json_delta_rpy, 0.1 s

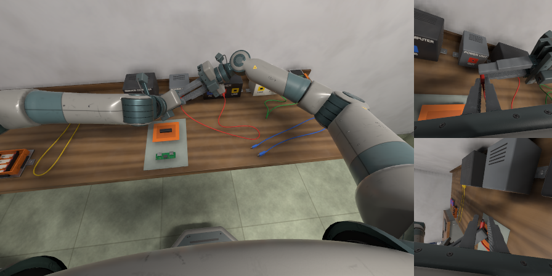R 664 43 98, -1 87 -50, 1 -50 -87, 23. L 634 47 96, 71 -34 -61, 2 -86 50, 9. Base. Camera 128 -7 567, 57 -6 -82, -10 -100 0

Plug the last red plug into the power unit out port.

{"right": {"position": {"x": 0.3, "y": -3.5, "z": 1.9}}, "left": {"grip": 0.00}}
